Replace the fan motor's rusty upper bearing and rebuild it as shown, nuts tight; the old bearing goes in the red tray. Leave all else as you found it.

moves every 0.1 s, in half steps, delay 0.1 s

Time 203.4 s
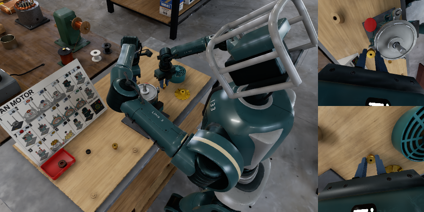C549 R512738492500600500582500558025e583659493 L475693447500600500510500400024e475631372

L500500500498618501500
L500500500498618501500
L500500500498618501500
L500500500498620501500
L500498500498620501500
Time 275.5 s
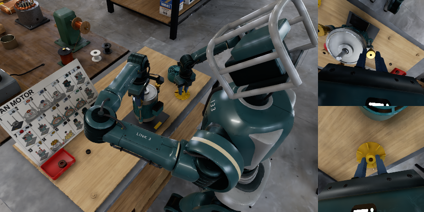C549 R538740481500600500585500553027e605653496 L484693420500600500445500417025e461634348

L498498504501614502500
L498498504501614502500
L499498506500614500500
L499498506501614502500
L499498506501614502500e500500500
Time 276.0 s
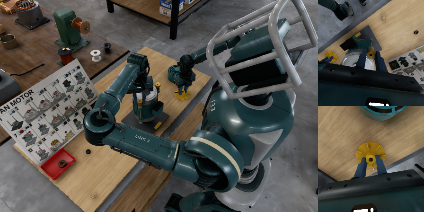C549 R538740481500600500585500553027e605653496 L484693420500600499400500505025e461638348

L499498506501614502500
L501498504501614502500
L501498504500612500500
L501498504500612500500
L501498504500614500500
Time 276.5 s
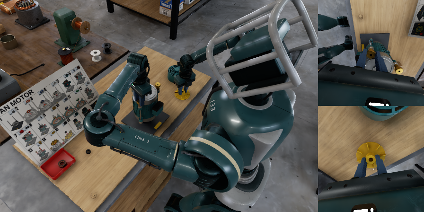C549 R538740481500600500585500553027e605653496 L483693420500600499454500589025e460639349

L502498503500614500500
L502498503500612500500
L504498502499600498500
L504498502499584498500
L504498502500564500500
